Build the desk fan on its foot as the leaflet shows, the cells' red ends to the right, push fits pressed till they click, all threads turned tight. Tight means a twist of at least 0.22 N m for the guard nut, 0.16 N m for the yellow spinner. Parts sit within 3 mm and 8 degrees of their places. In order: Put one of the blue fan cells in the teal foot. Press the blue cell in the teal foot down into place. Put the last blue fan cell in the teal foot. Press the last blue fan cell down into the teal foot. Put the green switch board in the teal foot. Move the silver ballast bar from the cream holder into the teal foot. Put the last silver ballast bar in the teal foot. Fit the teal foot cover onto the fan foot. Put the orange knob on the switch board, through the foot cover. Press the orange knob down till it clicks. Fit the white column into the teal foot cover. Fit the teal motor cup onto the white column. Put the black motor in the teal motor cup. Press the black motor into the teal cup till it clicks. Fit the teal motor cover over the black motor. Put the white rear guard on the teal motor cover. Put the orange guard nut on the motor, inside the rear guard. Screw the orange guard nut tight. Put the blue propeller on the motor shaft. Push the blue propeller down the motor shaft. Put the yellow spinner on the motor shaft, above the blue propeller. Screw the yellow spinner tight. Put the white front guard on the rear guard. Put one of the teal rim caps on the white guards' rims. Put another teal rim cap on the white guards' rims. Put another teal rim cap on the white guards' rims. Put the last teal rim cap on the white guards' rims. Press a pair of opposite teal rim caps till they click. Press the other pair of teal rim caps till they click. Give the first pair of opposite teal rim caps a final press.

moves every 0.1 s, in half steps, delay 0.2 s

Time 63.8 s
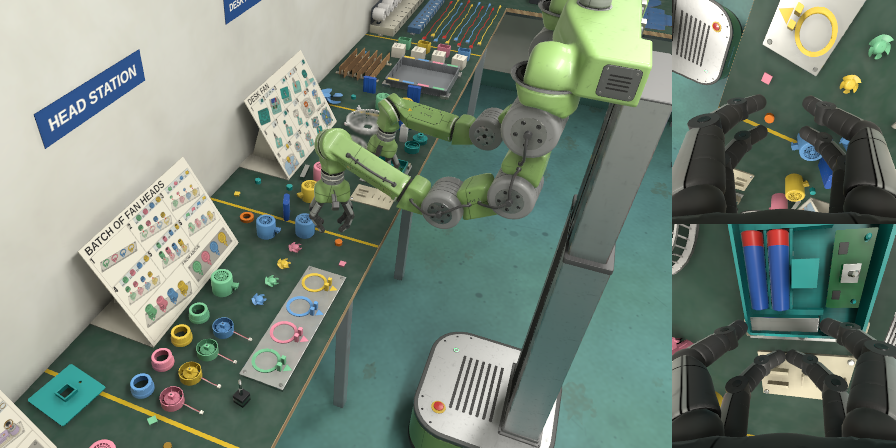C540 R542795661487599506592515463073t519456646i518545647m482510646r482493646e616724618 L505768563500600500400500491036t518526646i518474647m482474647r482526647e572721528

Rt500491500i500510500m500529500r500471500
Rt500497500i500504500m500521500r500475500
Rt500502500i500498500
Rt500504500i500496500
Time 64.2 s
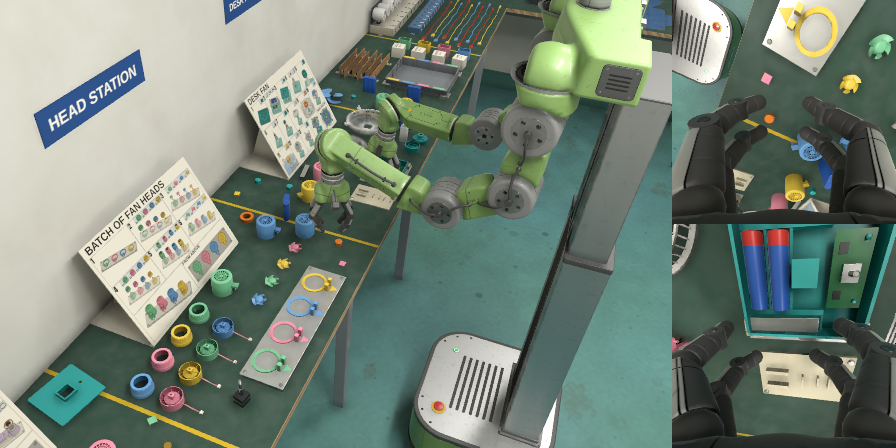C540 R542795661487599505592514463100t519442647i518558647m482540647r482464647e616724618 L505768563500600500400500491036t518526646i518474647m482474647r482526647e572721528

Rt500505500i500495500
Rt500505500i500495500m500501500
R500498498t500504500i500496500
Rt500504500i500496500
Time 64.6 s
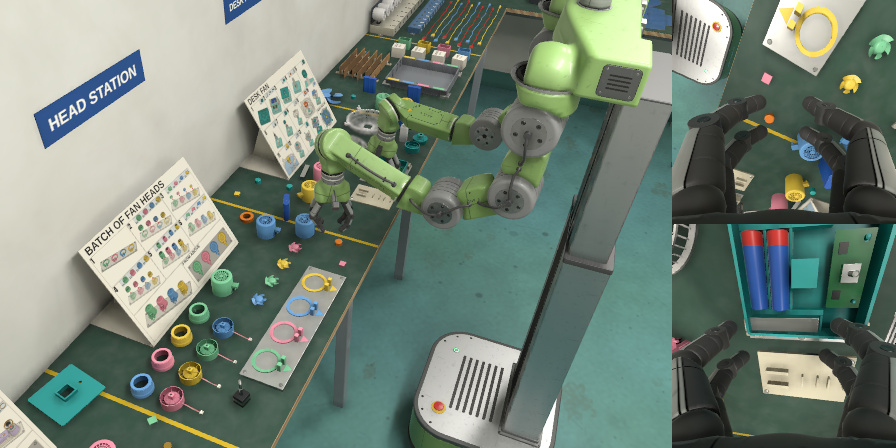C540 R542795661487599506592514463091t519447647i518554647m482547647r482452647e616724618 L505768563500600500400500491036t518526646i518474647m482474647r482526647e572721528

R502494498t500503500i500496500 L502496498
R502478498 L502484498
R502460498500496500500t500501500 L502470498
R500448500500480500500 L502464498
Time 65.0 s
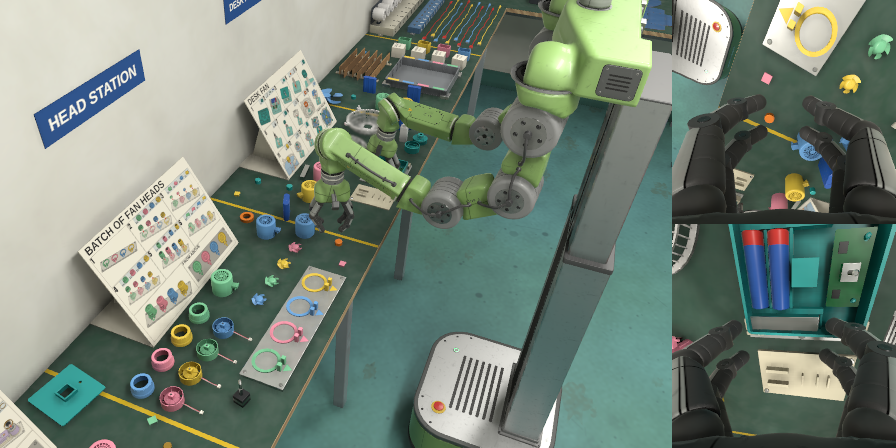C540 R542794661487599505592514463082t519451647i518549647m482547647r482452647e616724618 L505768563500600500400500491036t518526646i518474647m482474647r482526647e572721528

R498444502498460498500t500498500i500502500m500504500r500497500 L502468498
R493450507499450496500 L502482498
R488458510499446494500m500503500 L500494498
R483466513499442494500t500499500
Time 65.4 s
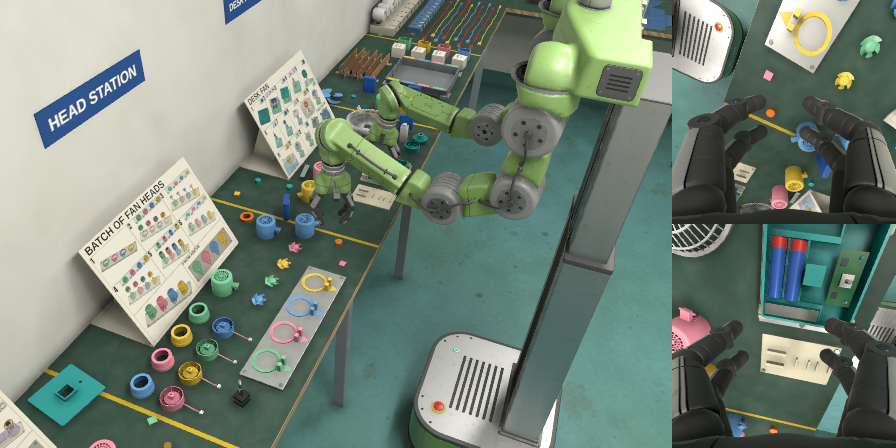C540 R541783661487599502598514483082t519451647i518549647m482549647r482451647e616721618 L505761563500600500400500491036t518526646i518474647m482474647r482526647e572719528

R478472518501442496500i500501500
R476476518501444496500
R476476516501444494500
R479474514503442495500
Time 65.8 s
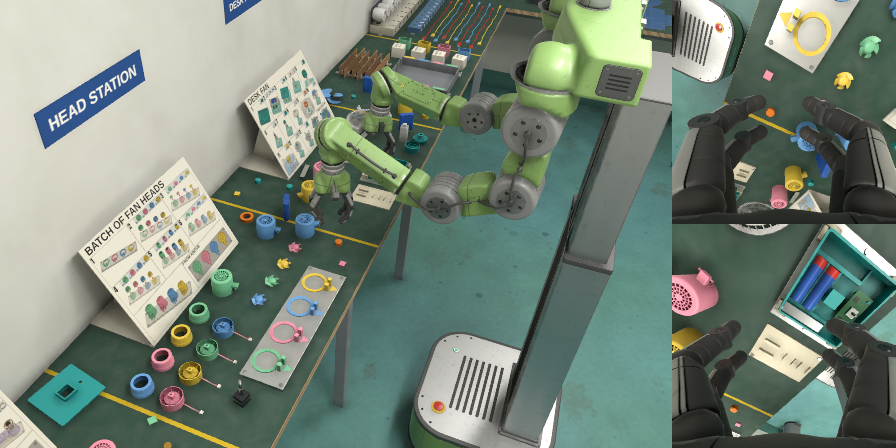C540 R537776665491600498596510525085t519449647i518550647m482551647r482450647e609715623 L505761563500600500400500491036t518526646i518474647m482474647r482526647e571718528

R481472514503442496500
R481470513502444498500
R481468513504444499500
R481466513505444497500
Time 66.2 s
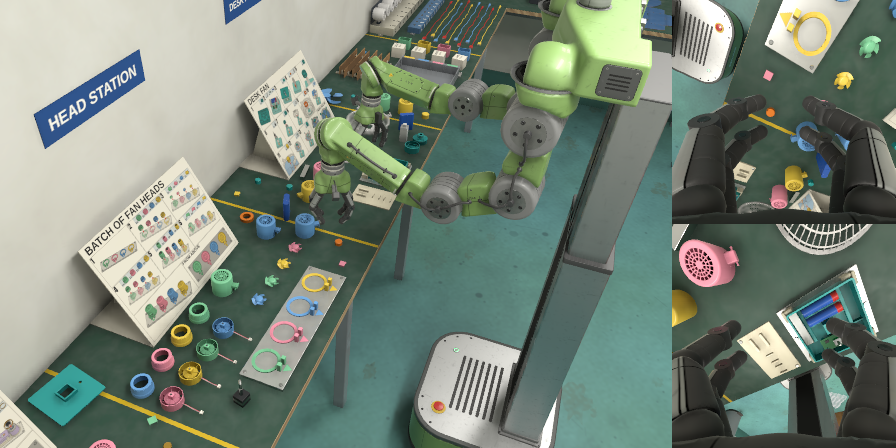C540 R532771668496600496580506560085t519449647i518551647m482551647r482450647e601708629 L505761563500600500400500491036t518526646i518474647m482474647r482526647e571718528

R481464513505444497500
R484466511504450499500
R484468511504456499500
R485474511502466498500
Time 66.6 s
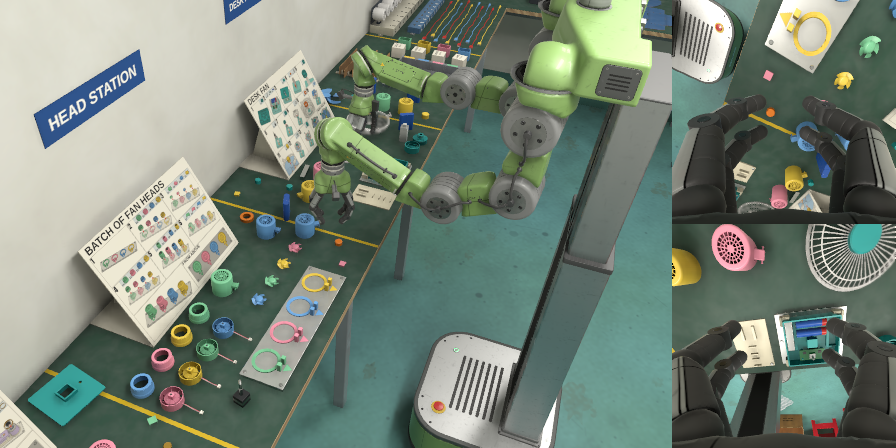C540 R527764671499600498543502590085t519449647i518551647m482551647r482450647e595701632 L505761563500600500400500491036t518526646i518474647m482474647r482526647e571718528

R488482508502476500500
R495490505502488500500
R500496500
hold
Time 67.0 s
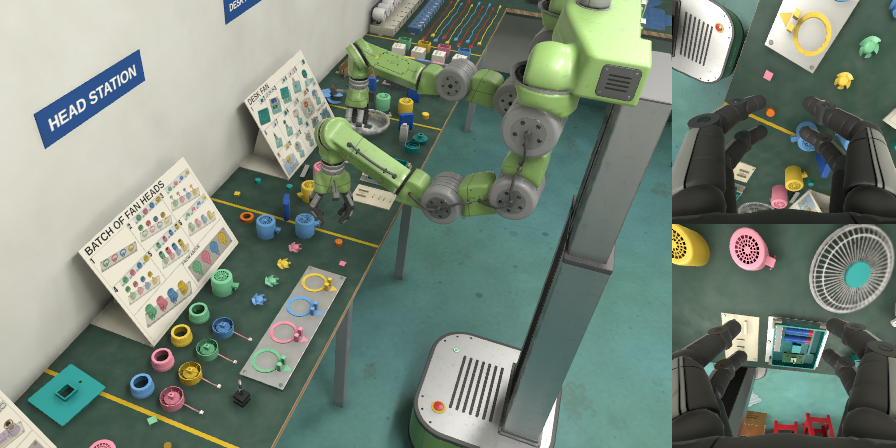C540 R524759674500600500521500598085t519449647i518551647m482551647r482450647e591695633 L505761562500600500400500491036t518526646i518474647m482474647r482526647e571718528

hold
hold
hold
L503498496
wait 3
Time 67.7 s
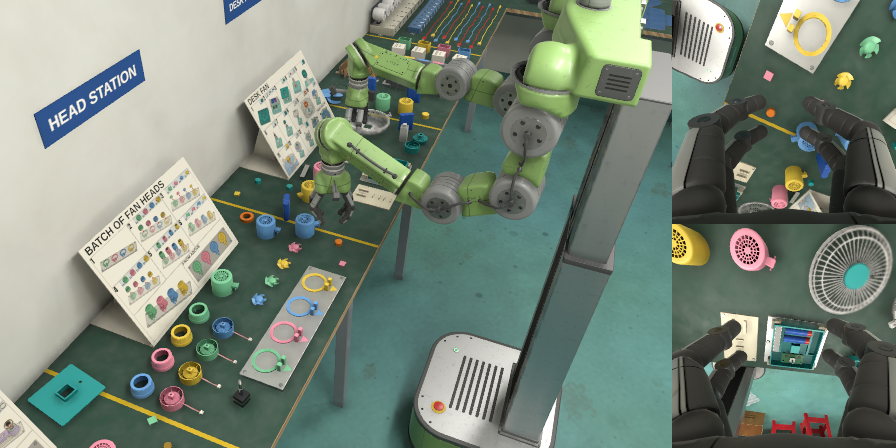C540 R524759674500600500521500598085t519449647i518551647m482551647r482450647e590695633 L505761562500600500400500491036t518526646i518474647m482474647r482526647e572718528

B503502500
B511507500
B521513499
B531518498
B539523498
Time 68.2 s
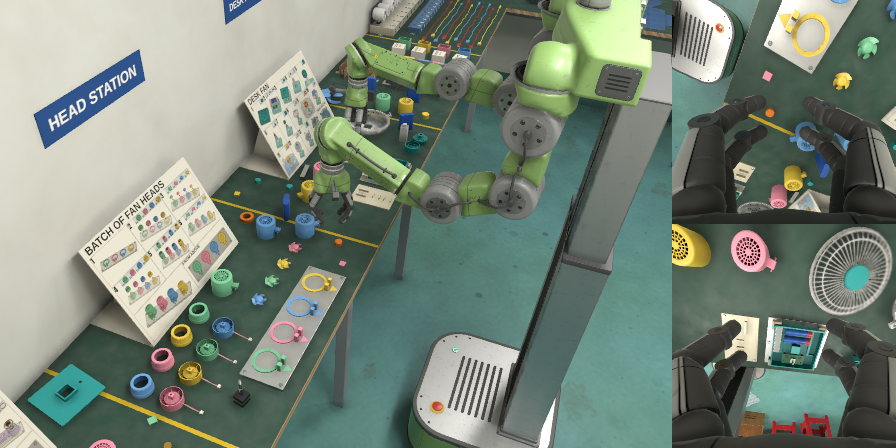C540 R523759674500600500521500598085t519449647i518551647m482551647r482450647e588695633 L504760562500600500400500491036t518526646i518474647m482474647r482526647e569718528

L493504496 B543526498
B543526498
B540523498
B533519499
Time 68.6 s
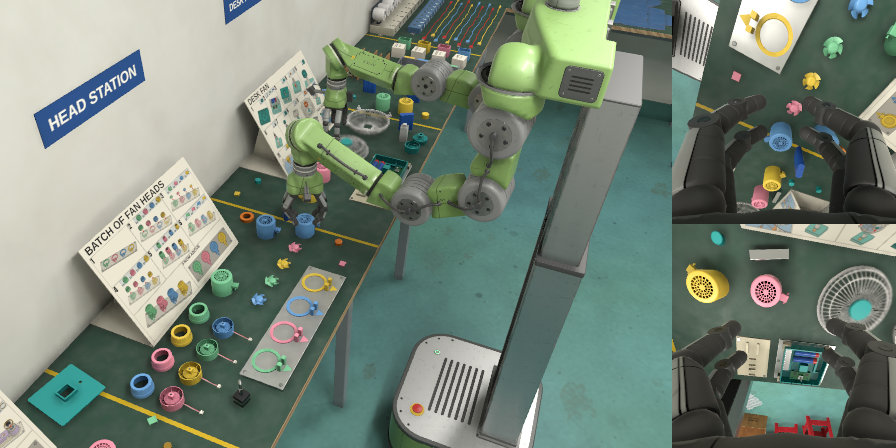C540 R504759671500600500522500598085t519449647i518551647m482551647r482450647e570695630 L484761560500600500400500492036t518526646i518474647m482474647r482526647e550718525

B524514499
B513508499
hold
hold
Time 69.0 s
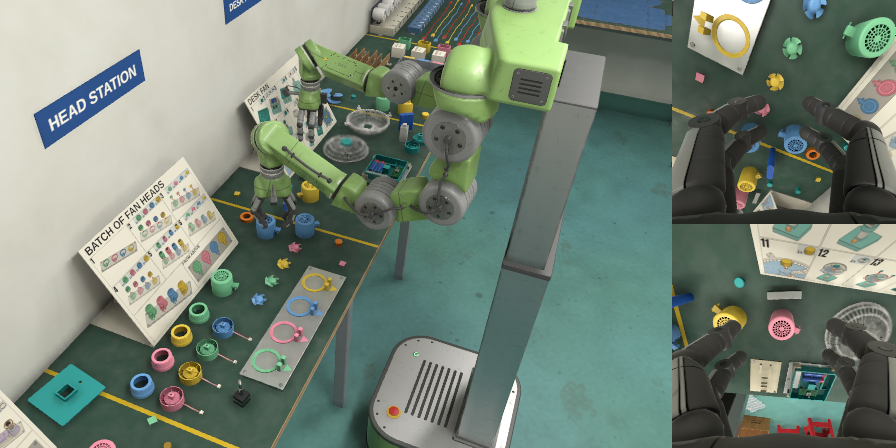C540 R486759669501600500522500597085t519449647i518551647m482551647r482450647e554695628 L467761557500600500400500492036t518526646i518474647m482474647r482526647e534718523

hold
hold
hold
hold
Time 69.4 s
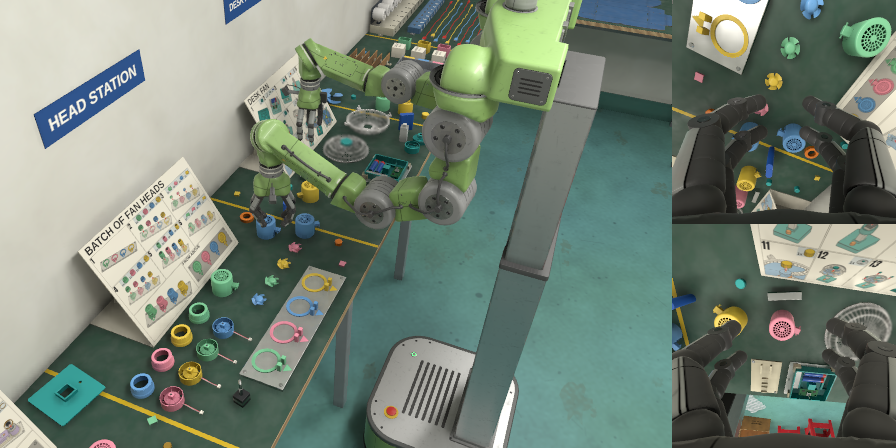C540 R487758669500600500522500597085t519449647i518551647m482551647r482450647e553695628 L467760558500600500400500492036t518526646i518474647m482474647r482526647e533718523

hold
hold
hold
hold
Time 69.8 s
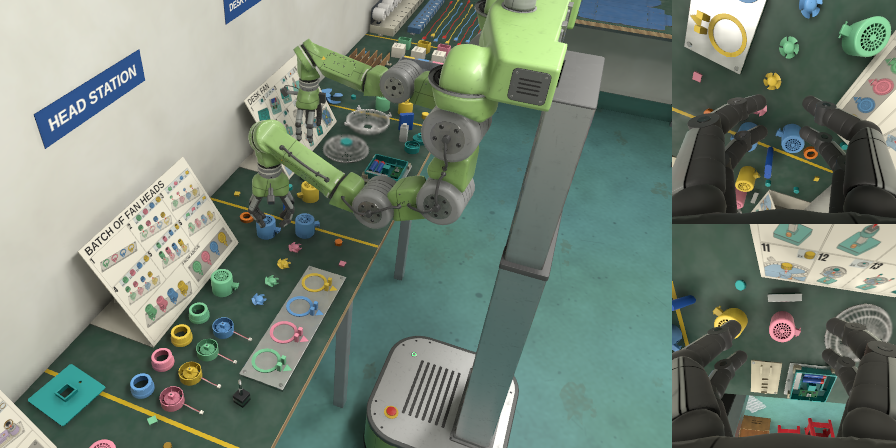C540 R486759669500600500522500597085t519449647i518551647m482551647r482450647e552695628 L466761558500600500400500492036t518526646i518474647m482474647r482526647e532718523

R502502498 L502502498
R500514498e495514503 L500516498e496516501
R500532498e496532501 L498532498e496532501
R500544498e498542502 L500546498e498542502
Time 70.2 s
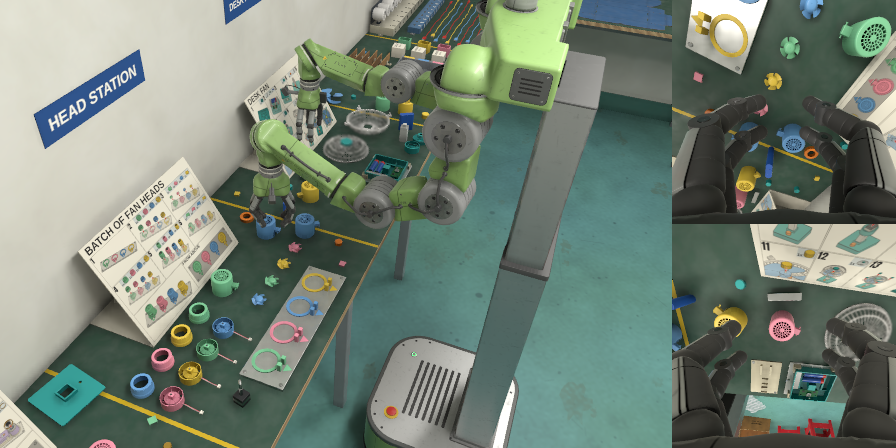C540 R487759669500600500522500597085t519449647i518551647m482551647r482450647e552695628 L467761558500600500400500492036t518526646i518474647m482474647r482526647e533718523

R500548498e498544502 L502550500e498546502
R502546498e498544502 L504546499e498546502
R504538499e498542502 L502538498e498542502
R502524498e498536502 L502526498e495534503
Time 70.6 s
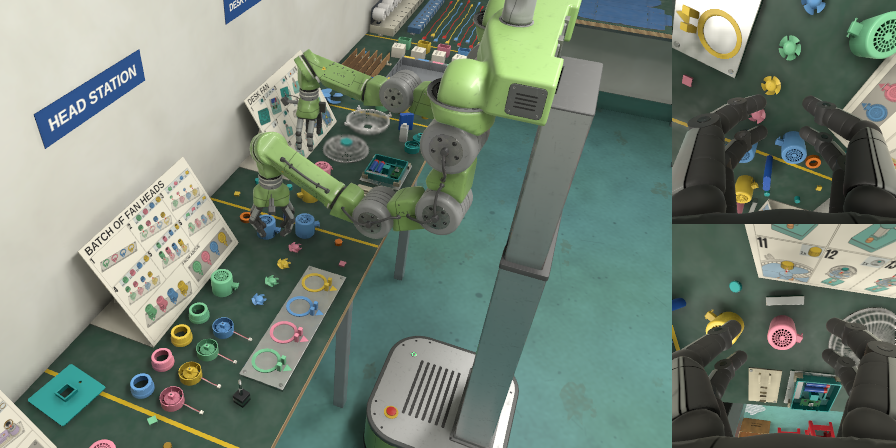C540 R486769669500600500522500597085t519449647i518551647m482551647r482450647e552704628 L466771558500600500400500492036t518526646i518474647m482474647r482526647e533727523

R502510498 L502512498
hold
hold
hold
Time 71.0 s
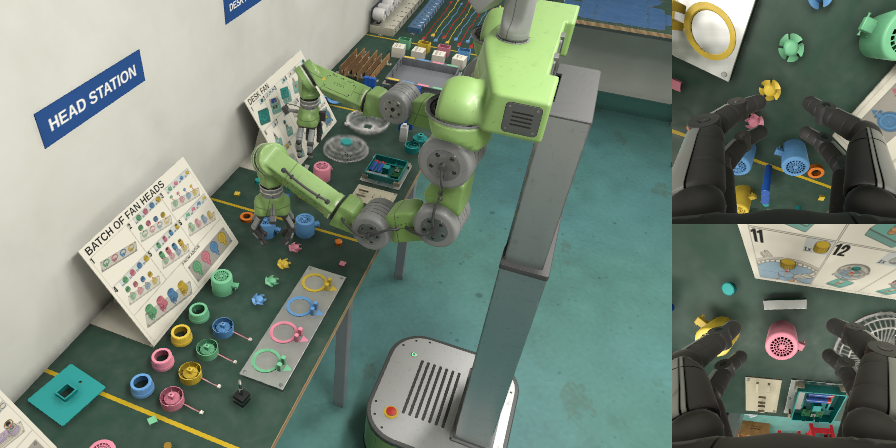C540 R486775669500600500522500597085t519449647i518551647m482551647r482450647e552711628 L466777558500600500400500492036t518526646i518474647m482474647r482526647e533734523

L500498498
R500504498
R500520502
R499538506
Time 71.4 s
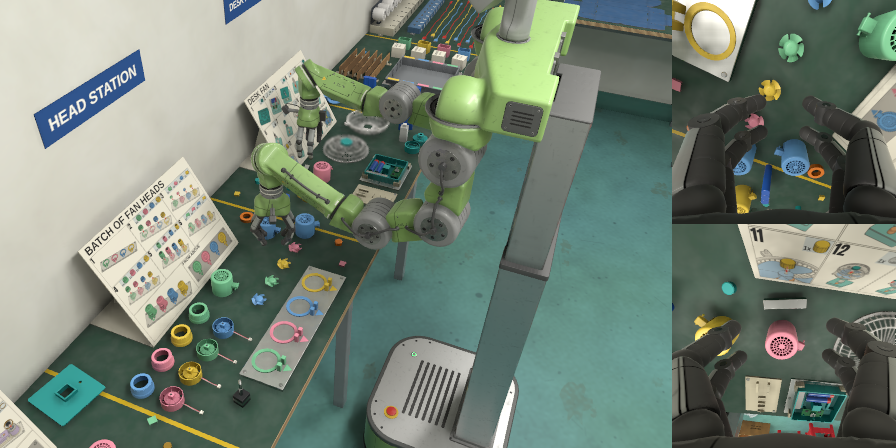C540 R487775669500600500522500597085t519449647i518551647m482551647r482450647e552711628 L466777558500600500400500492036t518526646i518474647m482474647r482526647e532734523

R499558506
R502570502
R502562500
R502546498
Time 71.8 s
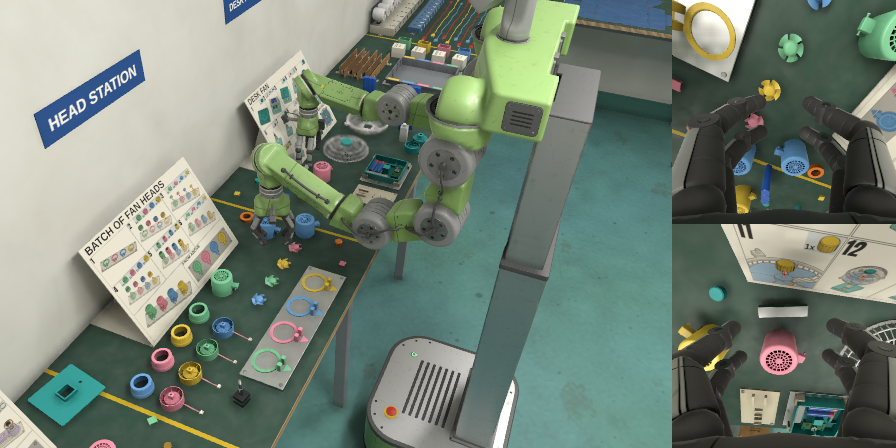C540 R486785670501600500522500597085t519449647i518551647m482551647r482450647e551713629 L466777558500600500400500492036t518526646i518474647m482474647r482526647e532734523

R502522498
hold
hold
R505512495500502500500
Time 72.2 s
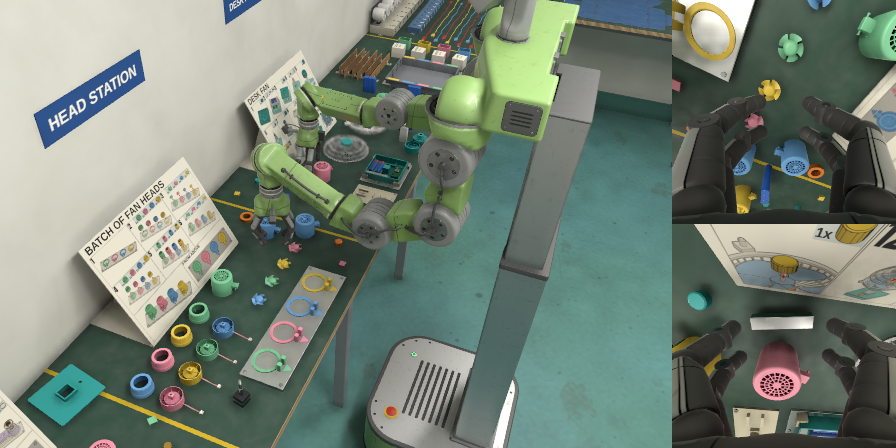C540 R486794670500600500522500597085t519449647i518551647m482551647r482450647e550717630 L466777558500600500400500492036t518526646i518474647m482474647r482526647e532734523

R506526493
R503526495
R500518498500500502500
R502508498
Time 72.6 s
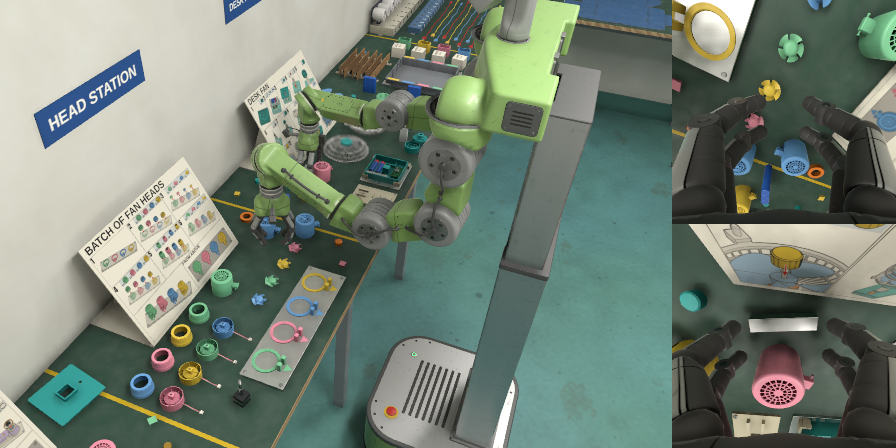C540 R487797670501600500523500597085t519449647i518551647m482551647r482450647e551718629 L466777558500600500400500492036t518526646i518474647m482474647r482526647e532734523

hold
hold
Rt500503500i500497500m500497500r500503500
Rt500509500i500492500m500492500r500508500
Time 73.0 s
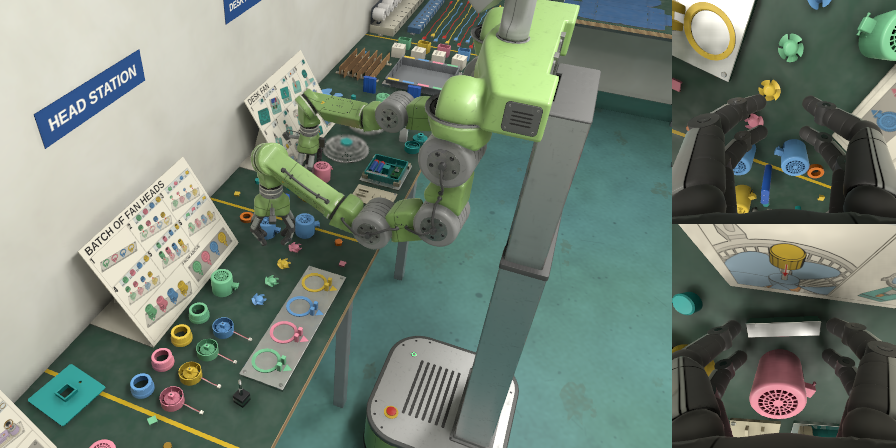C540 R486800670500600500523500597085t519449647i518551647m482551647r482450647e551719630 L466777558500600500400500492036t518526646i518474647m482474647r482526647e532734523

Rt500512500i500488500m500488500r500512500
Ri500489500m500489500r500511500
Rt500494500i500499500m500495500r500505500
Rt500495500i500498500m500499500r500501500
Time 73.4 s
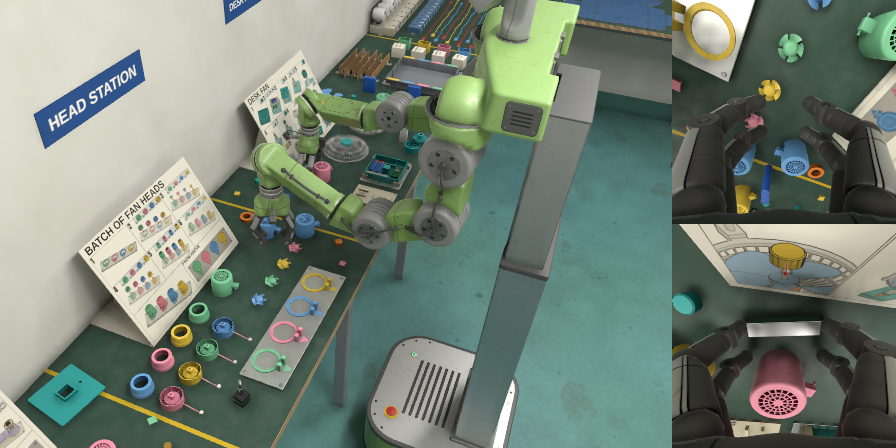C540 R486800670500600500523500597070t519457647i518544647m482542647r482458647e551719630 L466777558500600500400500492036t518526646i518474647m482474647r482526647e532734523

Rt500505499i500486498m500488498r500512498
Rt500520498i500470495m500473494r500527494
Rt500526496i500464491m500466490r500534490
Rm500476492r500524492
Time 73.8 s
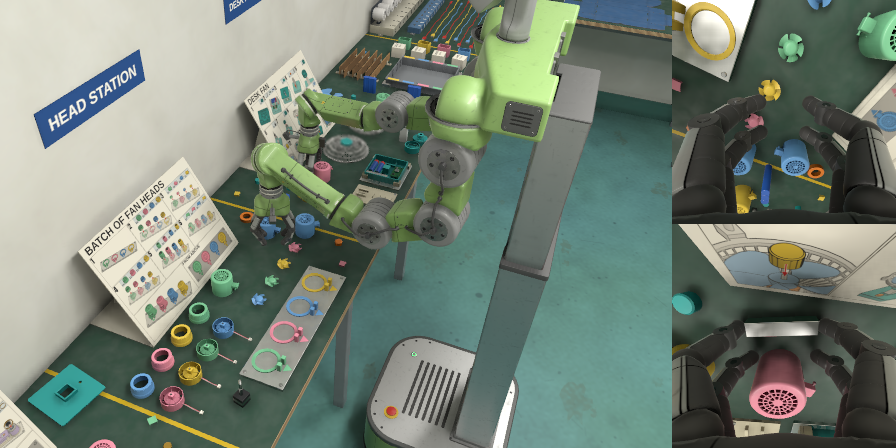C540 R486800670500600500523500597071t519454647i518542647m482537646r482463646e551719630 L466777558500600500400500492036t518526646i518474647m482474647r482526647e532734523

Rt500525496m500489497r500511497
Rt500519498i500474495m500506504r500494504
Rt500515499i500480497m500512506r500488506
Rt500512499i500484498m500514505r500486505
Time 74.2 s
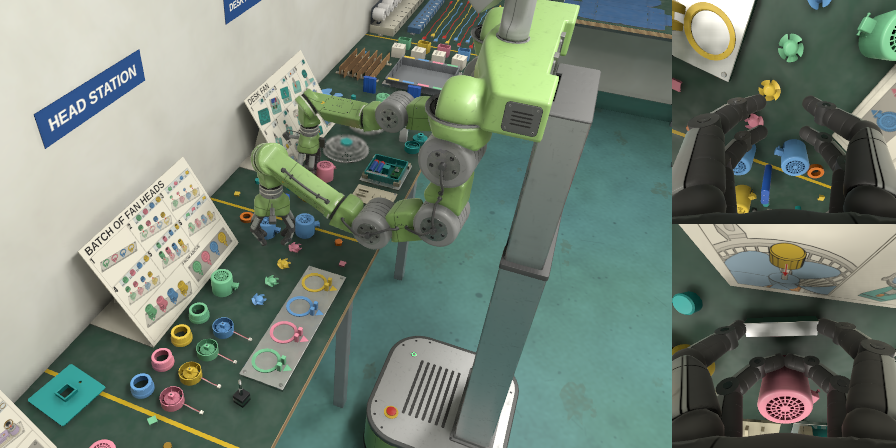C540 R486800670500600500523500597067t519456647i518539646m482507639r482493639e551719630 L466777558500600500400500492036t518526646i518474647m482474647r482526647e532734523

Rt500510499i500486498m500512503r500488503
R502494498500502500500t500508499i500489499m500511502r500490502
R502476498500510500500t500507500i500490500m500508502r500492502
R502454498502520500500i500490499m500505501r500495501
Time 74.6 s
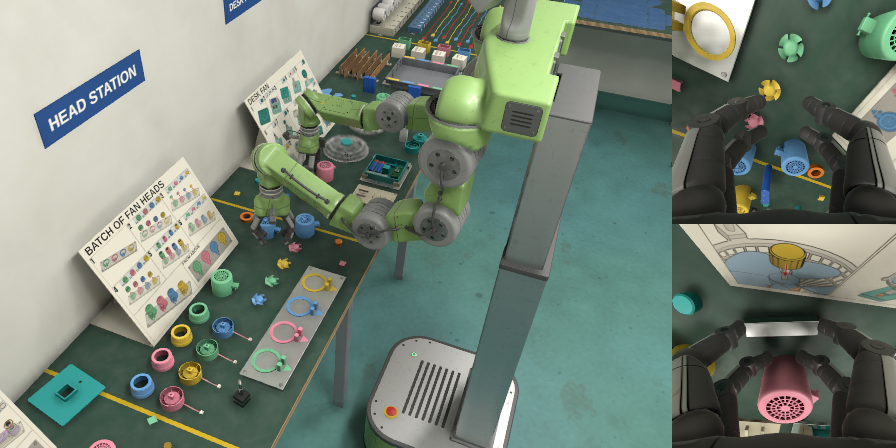C540 R486799670500600500523500597068t519456647i518540647m482522645r482479645e551719630 L466777558500600500400500492036t518526646i518474647m482474647r482526647e532734523

R502438498502534500500t500510499i500485498m500498499r500502499
R502428498500548500500t500514499i500479497m500491498r500509498
R502428498498554500500t500517498i500475495m500487496r500513496
R502430498500558500500t500516498i500476495m500491497r500509497
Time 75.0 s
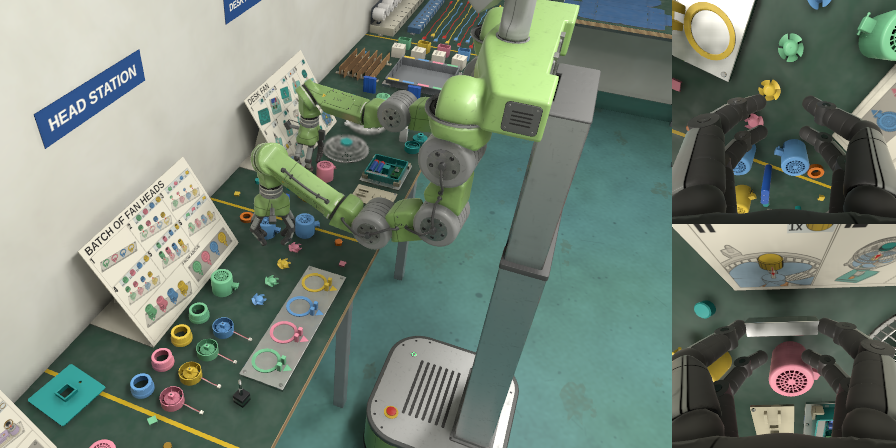C540 R487789670500600500542500591069t519456647i518541647m482526645r482474645e552718629 L466777558500600500400500492036t518526646i518474647m482474647r482526647e532734523

R502434500500558500500t500513499i500480497m500499500r500501500
R502438500498558500500t500511499i500484498m500506502r500493502
R504440501498558500500t500509500i500487499m500509503r500491503
R506442499500558498500t500507500i500489499m500509502r500491502
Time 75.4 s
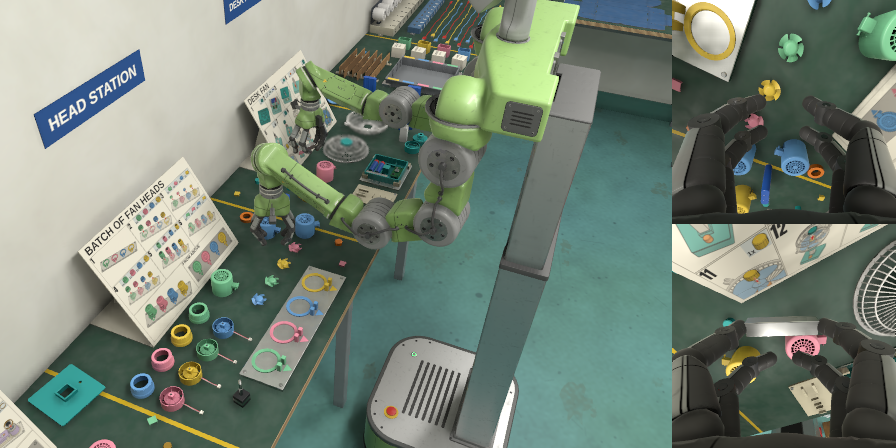C540 R487775670499600500577501564068t519456647i518540647m482517643r482483643e553715628 L466777558500600500400500492036t518526646i518474647m482474647r482526647e532734523

R504444499500558498500t500506500i500490499m500507502r500493502
R504444501500558500500t500508499i500487498m500502500r500498500
R506446501500558500500t500512499i500482498m500495499r500505499
R506448501500558500500t500517498i500475495m500488496r500513496
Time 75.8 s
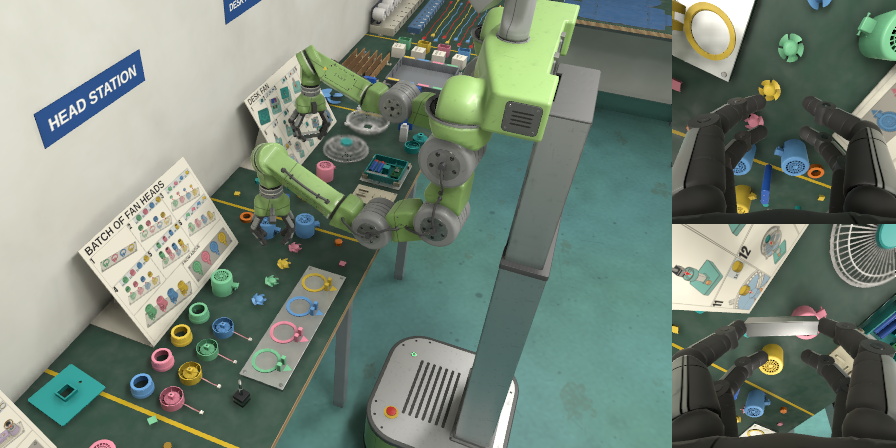C540 R487763670500600500597500524069t519456647i518541647m482527646r482473646e552711629 L466777558500600500400500492036t518526646i518474647m482474647r482526647e532734523

R506450501500558500500t500518498i500474495m500488497
R508448502500558500500t500516498i500477496m500494498r500506498
R510450502498558500500t500513499i500482497m500503501r500497501
R511452504498558500500t500510499i500485498m500508502r500492502
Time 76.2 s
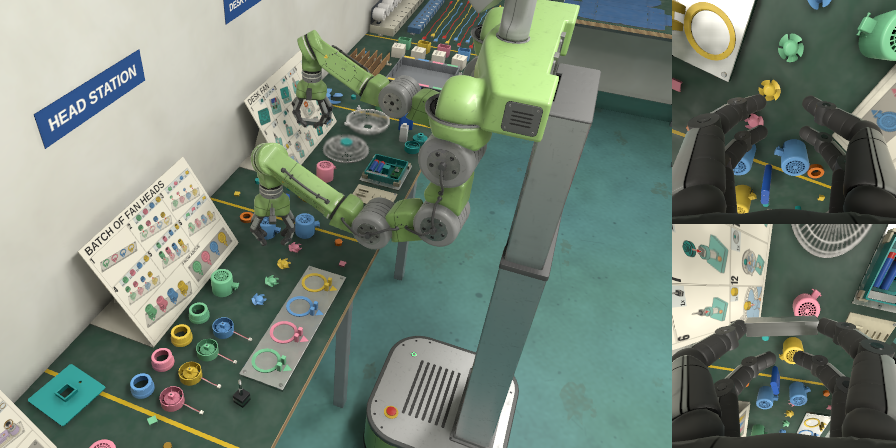C540 R488753671499600500599501485068t519456647i518540647m482518643r482483643e552707630 L466777558500600500400500492036t518526646i518474647m482474647r482526647e532734523

R516456509500558498500t500508500i500487499m500510503r500490503e500470508 Le498502502
R522462513500556498500t500507500i500489499m500508502r500491502
R529480516500556500500m500506501
R539500520500558500500t500510499i500485498m500499500r500501500
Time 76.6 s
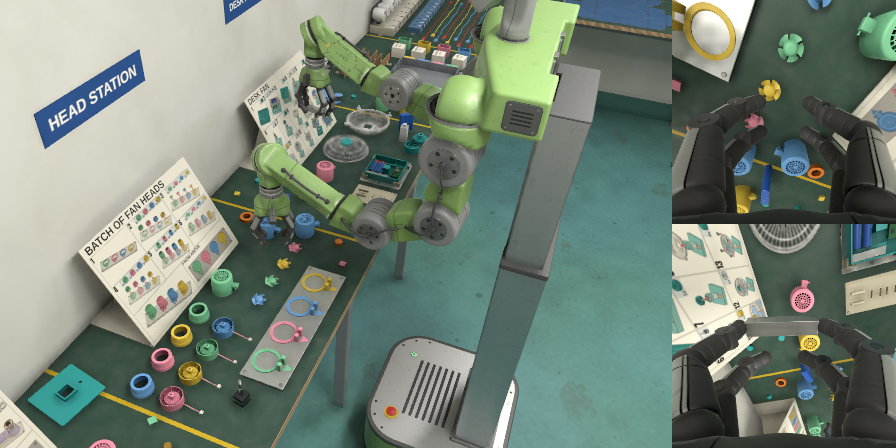C540 R491742673500600500579500439069t519456647i518541647m482524645r482477645e552702631 L466777558500600500400500492036t518526646i518474647m482474647r482526647e532734523

R540508522500558500500t500515498i500479496m500491498r500509498
R540508522500558500500t500520497i500471493m500484495r500516495
R541508520500558498500t500519497i500472494m500487496r500512496
R543504519500558498500t500515498i500478496m500498499r500502499
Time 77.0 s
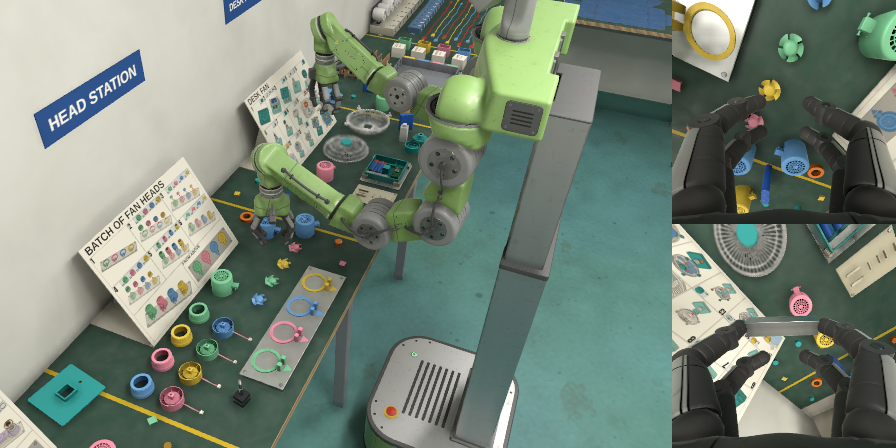C540 R499742678499600500545501411068t519456647i518541647m482522645r482478645e556704632 L466777558500600500400500492036t518526646i518474647m482474647r482526647e532734523

R544500517498558500500t500512499i500482498m500508503r500493503
R544496517500558500500t500509499i500485498m500511503r500489503
R545492517500556500500t500508500i500488499m500510503r500490503
R546494515500556500500t500507500i500489499m500508502r500492502
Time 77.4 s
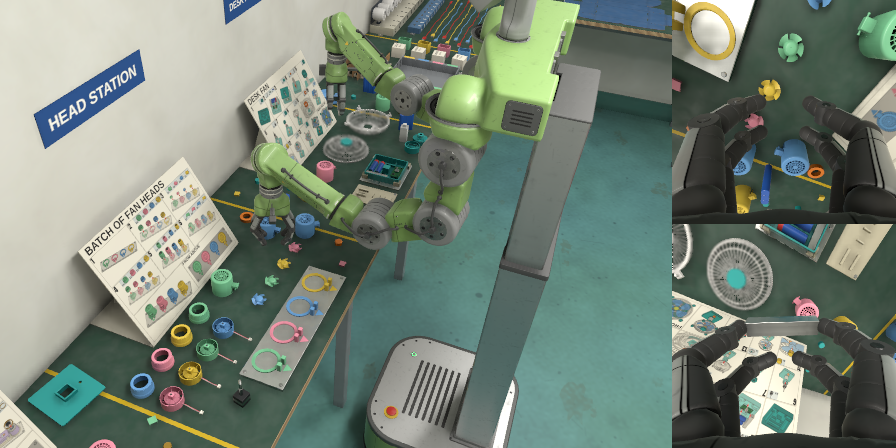C540 R508743682499600500501500400068t519456647i518541647m482518644r482482644e561708634 L466777558500600500400500492036t518526646i518474647m482474647r482526647e532734523

R542506513500558498500t500506500i500490499m500506501r500494501
R537520509498558498500t500510499i500485498m500499500r500501500
R529532508498558500500t500514499i500480497m500492498r500508498
R520544504500558500500t500520497i500472494m500484495r500516495
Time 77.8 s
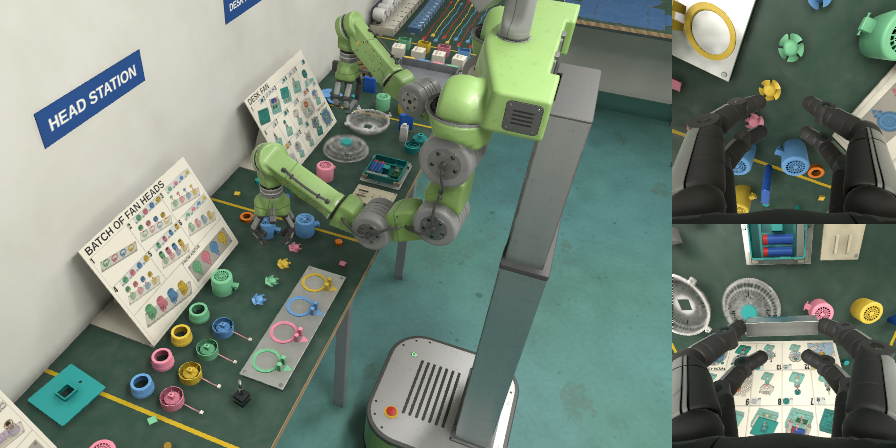C540 R516743686499600500463500407069t519456647i518541647m482527646r482473646e567709634 L466777558500600500400500492036t518526646i518474647m482474647r482526647e532734523

R514548503500558498500t500519497i500473494m500488496r500512496
R510550500500558498500t500515498i500477496m500497499r500503499
R508552500500558500500t500511499i500482497m500507502r500493502
R508556500500558500500t500509499i500485498m500510503r500490503
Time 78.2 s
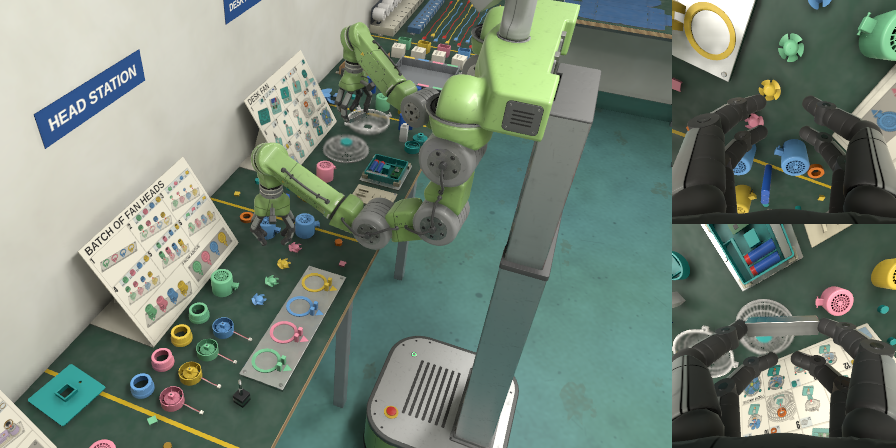C540 R521754688500600500423500437068t519457647i518541647m482514642r482486642e569718634 L466777558500600500400500492036t518526646i518474647m482474647r482526647e532734523

R507558497502558500500t500507500i500487499m500510503r500490503
R505560497502558500500t500507500i500489499m500508502r500492502
R502560498500552500500t500507500i500490499m500506501
R502558498500548500500t500510500i500485498m500499500r500501500
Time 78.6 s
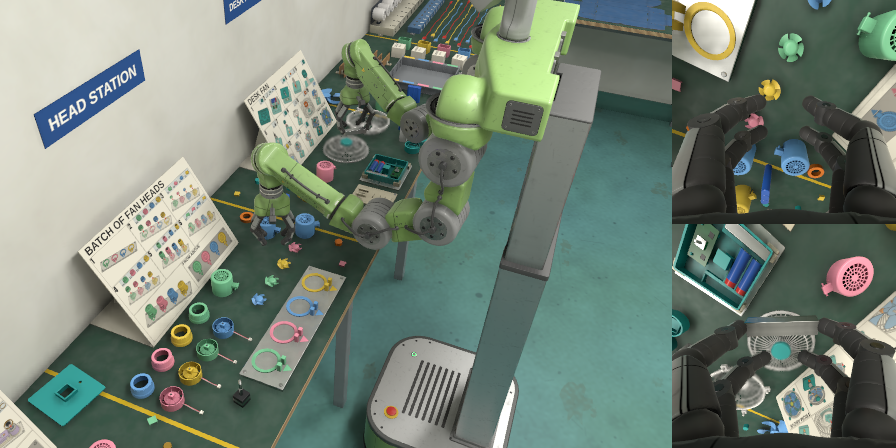C540 R522767688500600500403500476069t519456647i518541647m482524645r482476645e570730634 L466777558500600500400500492036t518526646i518474647m482474647r482526647e532734523

R503552496500542500500t500514498i500479496m500492498r500508498
R503542496500532502500t500519497i500472494m500484495r500515495
R503522496500518502500i500473494m500487496r500512496
Rt500515498i500477496m500497499r500503499
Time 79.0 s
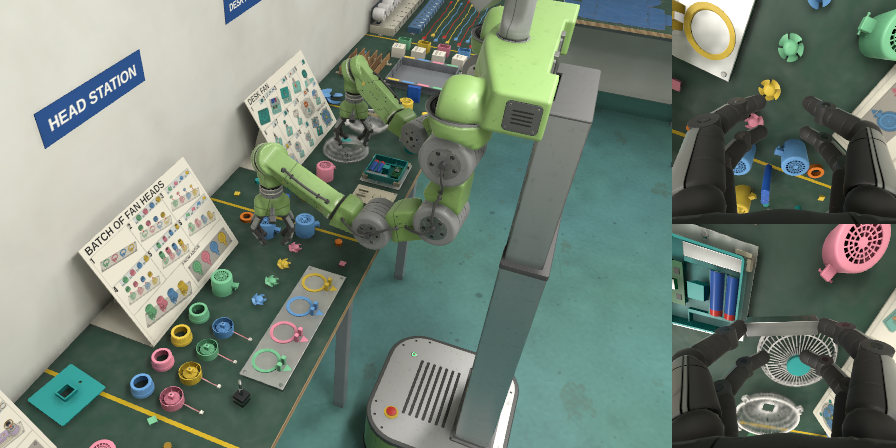C540 R522780688500600500401500510068t519456647i518540647m482522645r482478645e571738633 L466777558500600500400500492036t518526646i518474647m482474647r482526647e532734523

Rt500512499i500482497m500507502r500494502
Rt500509499i500485498m500511503r500490503
Rt500507500i500488499m500511503r500489503
R502488498t500506500i500490499m500509502r500491502e498490500 L502490498e498490502
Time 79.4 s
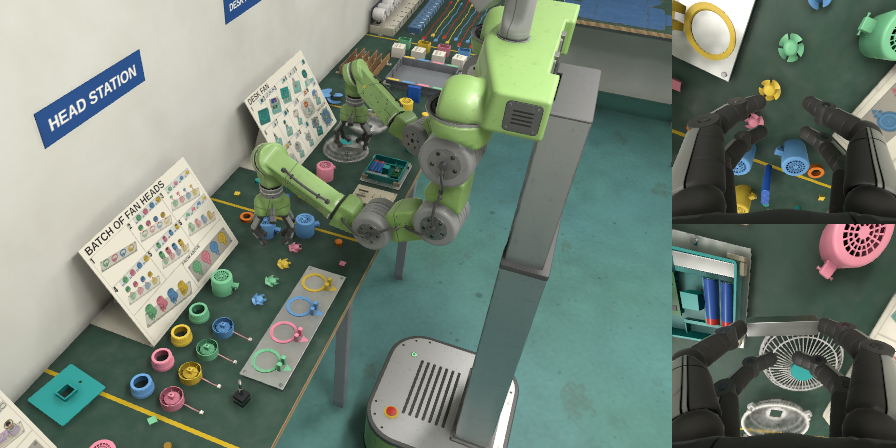C540 R522782688500600500401500515068t519457647i518541647m482516643r482484642e572740632 L466777558500600500400500492036t518526646i518474647m482474647r482526647e532734523

R502472498e498472500 L502472498e498472502
R500454498t500510499i500485498m500498500r500502500e498458502 L502456498e498458502
R503448496t500515499i500478496m500490498r500510498e498454502 L503450496e496454501
R503448496t500522497i500469493m500481495r500518495e498454502 L501450496e496454501
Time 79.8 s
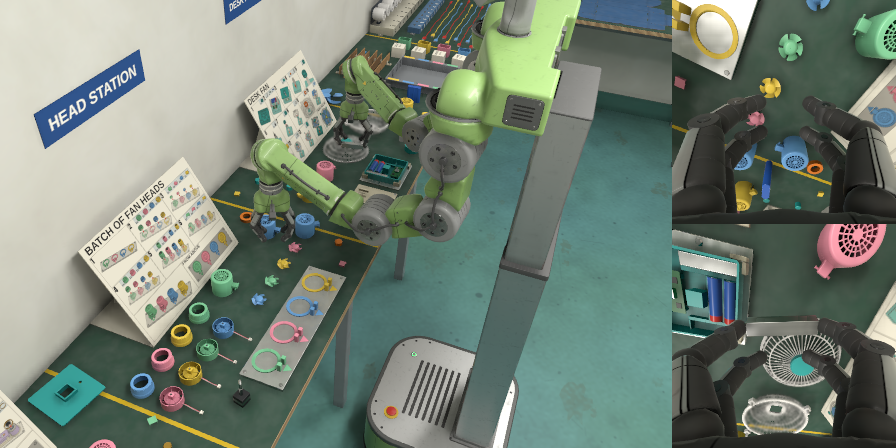C540 R522778688500600500401500515069t519456647i518541647m482528646r482473645e572737632 L466772558500600500400500492036t518526646i518474647m482474647r482526647e532732523

R502456498t500521497i500471493m500486495r500514495e498456502 L501458496e496458501
R500468498t500516498i500476495m500497499r500503499e498464500 L500470498e498466502
Rt500512499i500481497m500508503r500492503e498482500
Rt500510499i500485498m500512504r500488504
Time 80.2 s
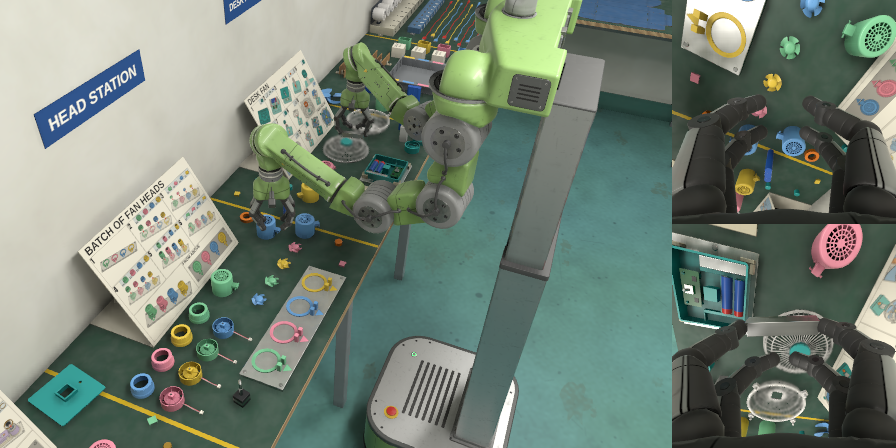C540 R523768688499600500401500515067t519457647i518540647m482512641r482488641e572727632 L466763558500600500400500492036t518526646i518474647m482474647r482526647e532722523

Rt500508499i500487498m500511503r500489503
Rt500507500i500489499m500509502r500492502
Rt500506500i500490499m500507501r500494501
R507498497500502500500t500508499i500488498m500502500r500498500
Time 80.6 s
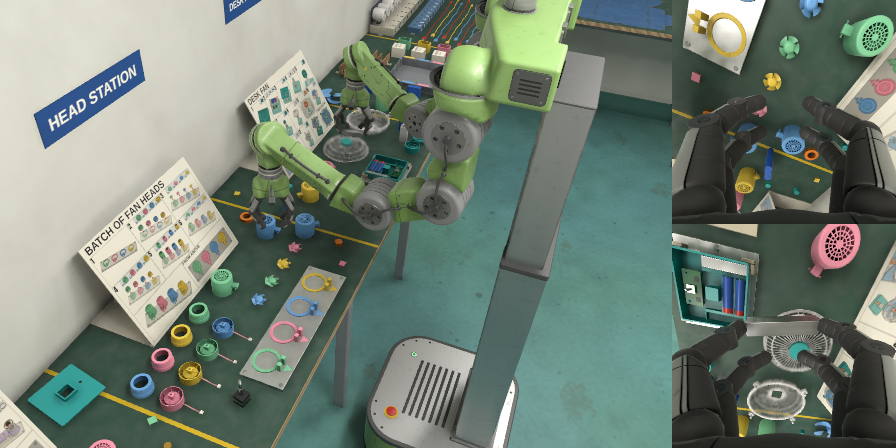C540 R522768688500600500401500515069t519456647i518541647m482523645r482477645e572725632 L466762558500600500400500492036t518526646i518474647m482474647r482526647e532720523

R520504500500504500500t500512499i500482498m500495499r500505499
R538514502500506500500t500517498i500476496m500487497r500512497
R558530504500512500500t500519498i500473495m500485496r500514496
R574544507502516500500t500517498i500476495m500492497r500508497
